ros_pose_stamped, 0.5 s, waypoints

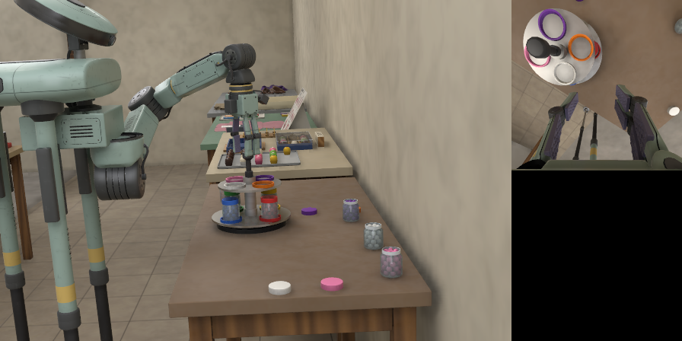R 535 155 251, 0 0 -100, 59 -80 0, 62. Base. Camera 609 -1578 539, -3 98 -20, 100 2 -5
pose: {position: {x: 0.5355, y: 0.1552, z: 0.2515}, orientation: {x: -0.950, y: -0.313, z: -0.001, w: 0.002}}
gripper: {position: 0.0618}
base: {forward: 0.0000, left: 0.0000, turn_left: 0.000}

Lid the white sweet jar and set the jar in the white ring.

pose: {position: {x: 0.5670, y: -0.0155, z: 0.1759}, orientation: {x: -0.901, y: -0.433, z: -0.001, w: -0.001}}
base: {forward: 0.0000, left: -0.0001, turn_left: 0.000}
